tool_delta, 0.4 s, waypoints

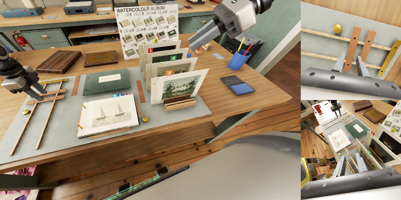R 129 145 329, -70 70 9, 14 0 99, 30. L -507 379 326, 0 100 0, -24 0 97, 34. Base. Head -20 52. Camera 434, 0 79 62, 100 0 0

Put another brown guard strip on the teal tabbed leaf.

L503500527500500499499 B500500500
